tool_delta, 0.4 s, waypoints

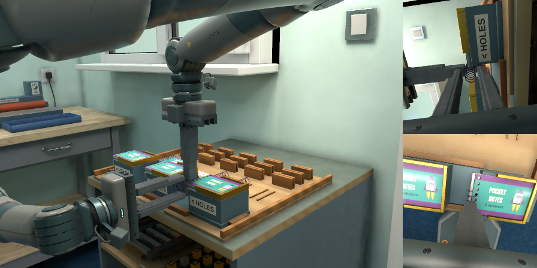R -33 264 750, 0 100 0, 69 0 -72, 0. L -60 285 722, 73 0 68, 1 100 -2, 29. Base. Camera 360, -1 23 97, 100 3 0

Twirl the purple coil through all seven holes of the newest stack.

R500500501499501500500 L500500498500500372500 B500499500
